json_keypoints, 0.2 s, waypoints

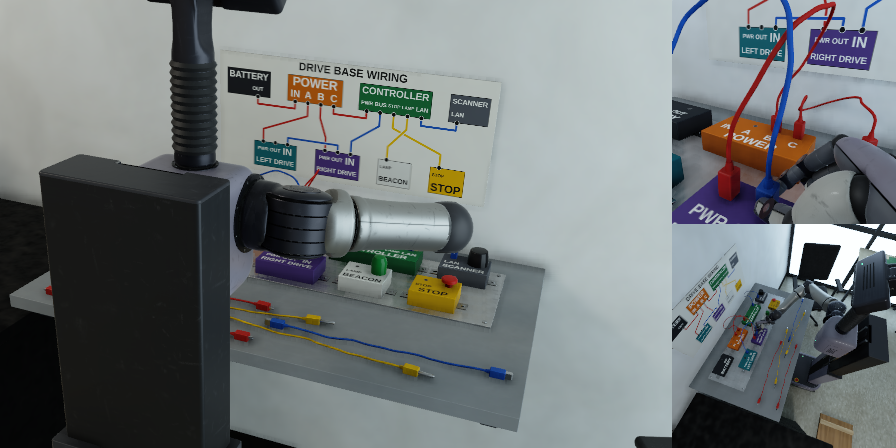R 527 11 60, 5 73 -68, 99 4 12, 1, tips 17 32 103, 14 52 105, 5 38 53, -8 36 47. Base. Camera -861 -512 735, 88 28 -38, 32 -95 5
{"arm": {"points": [520.9, -76.0, 141.9, 517.0, 11.0, 58.7, 537.7, 11.8, 61.1], "thumb": [17.3, 31.5, 102.6], "index": [13.5, 52.1, 105.1], "middle": [5.4, 38.0, 53.1], "ring": [-8.4, 35.8, 47.0]}, "base": [0.0, 0.0, 0.000]}

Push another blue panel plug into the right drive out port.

{"arm": {"points": [520.3, -73.6, 129.5, 515.3, 12.7, 45.5, 535.2, 13.4, 47.5], "thumb": [17.4, 59.5, 87.5], "index": [19.1, 20.1, 87.0], "middle": [5.4, 38.1, 53.1], "ring": [-8.4, 35.0, 47.5]}}
